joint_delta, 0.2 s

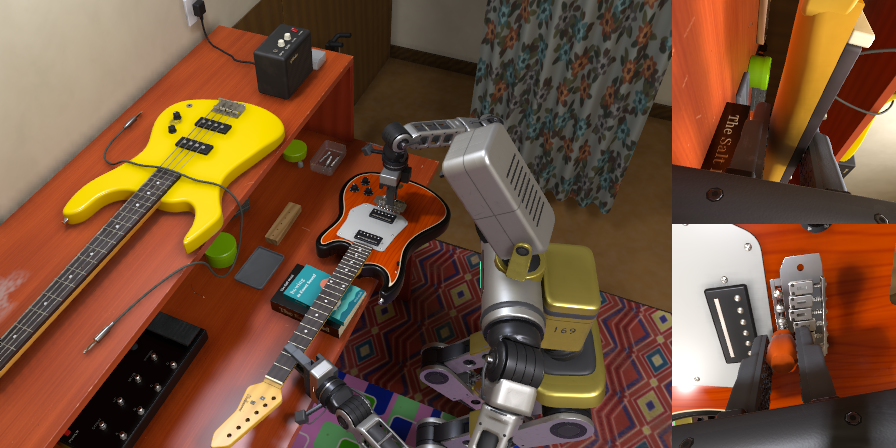R joints 27 83 -13 121 -87 102 -134, 333 -371 96, 2 5 -100, -22 -98 -5, 20. L joints 18 51 -34 114 -136 6 94, 518 145 85, 78 -63 -1, -2 -5 100, 22. Torso joints 222. Base. Camera 263 916 1368, 12 -67 -73, -99 -15 -3

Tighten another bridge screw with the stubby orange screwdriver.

R515489499493503519510490 L498501496495501490499478 B500500500
